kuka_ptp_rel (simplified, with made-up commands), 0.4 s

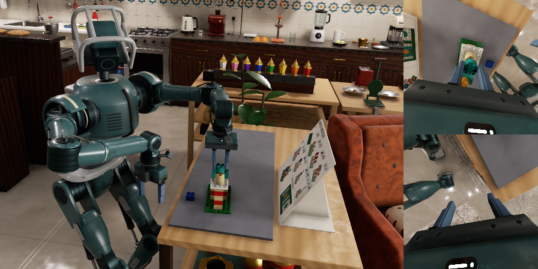R joints 96 42 -102 124 -92 80 -7, 354 -129 86, 0 0 -100, 100 0 0, 75. L joints 96 12 -85 68 -87 98 -5, 534 33 191, 0 0 -100, -89 -46 0, 30. Torso joints 369. Base. Camera 1086 -1015 811, -48 79 -39, 85 53 3

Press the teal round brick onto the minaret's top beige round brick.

R: PTP_REL {A1 -0.03, A2 -0.07, A3 0.00, A4 -0.12, A5 0.02, A6 0.00, A7 -0.05}
L: PTP_REL {A1 -0.97, A2 0.69, A3 -0.27, A4 0.62, A5 -0.60, A6 -1.20, A7 -1.34}
L: GRIP(20.2)
